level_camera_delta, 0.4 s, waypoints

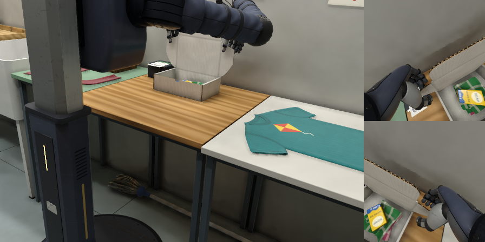R 212 239 1417, -33 94 -4, 49 20 85, 38, tips 15 19 124, 21 73 125, 4 72 125, -12 72 122, -28 90 109. L -26 238 1573, 10 95 -31, -58 -20 -79, 36, tips 15 -20 124, 21 -71 125, 4 -71 125, -13 -72 122, -28 -74 109. Base. Camera 445, 2 39 92, 100 -6 0

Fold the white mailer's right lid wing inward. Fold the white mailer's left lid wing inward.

R500500500499500500489t500505500i500493500m500492500r500492500l500500500 L500501500499500500488t499495500i500507500m500508500r500510500l500508500 B500500500
